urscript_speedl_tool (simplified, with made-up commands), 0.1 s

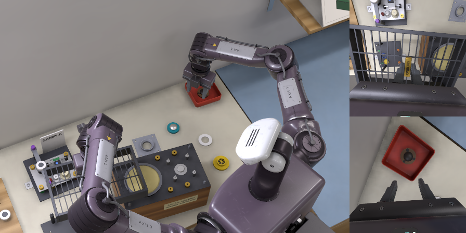R 195 1725 1332, 0 100 0, 89 0 -46, 52. L -140 1557 864, 0 100 0, 94 0 34, 14. Base. Camera 1802, 5 82 58, 100 -7 0

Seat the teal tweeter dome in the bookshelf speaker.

right: speedl(in_tool([-0.141, -0.029, 0.001, 0.00, 0.01, -0.71]), a=5)
right: rq_move(134)
left: speedl(in_tool([0.000, 0.000, 0.000, 0.00, 0.00, 0.00]), a=5)
left: rq_move(255)
set_base([0.000, 0.000, 0.00])
